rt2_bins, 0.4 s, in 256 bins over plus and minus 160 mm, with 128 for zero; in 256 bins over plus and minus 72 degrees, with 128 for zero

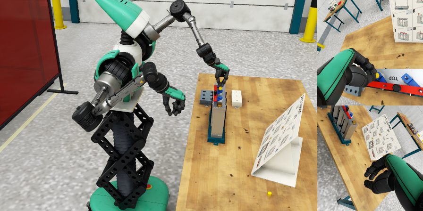R 313 -428 352, -2 -1 -100, 82 58 -2, 4, tips 15 37 124, 24 57 125, 6 56 125, -10 41 66, -21 39 60. L 501 60 268, 1 0 -100, -85 -53 -1, 0, tips 15 -39 124, 23 -51 125, 7 -51 126, -10 -40 66, -21 -39 60. Base. Camera 467 -1554 1012, -16 86 -49, 98 18 0

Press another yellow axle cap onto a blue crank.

0 128 128 128 128 128 128 243 128 128 128 128 128 128 128 128 128 128 128 128 128 128 128 127 128 119 128 128 128 255 128 126 127 128 130 127 127 130 127 128 128 126 128 128 126 128 128 128
